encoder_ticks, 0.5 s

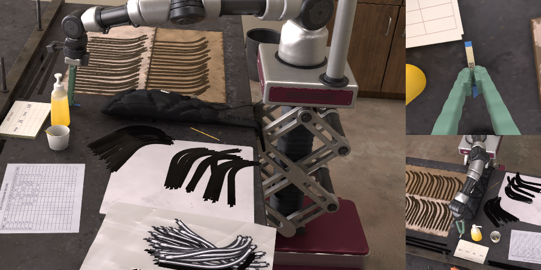R joints -27 81 -54 51 61 62 164, 761 92 27, 12 -1 -99, -1 -100 0, 0. Torso joints 192. Camera 400 1936 1037, -3 -86 -52, -100 -1 7
1746,2971,1429,2632,2745,2751,3910,0,192

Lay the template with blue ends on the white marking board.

1742,2944,1424,2642,2732,2769,3911,0,192
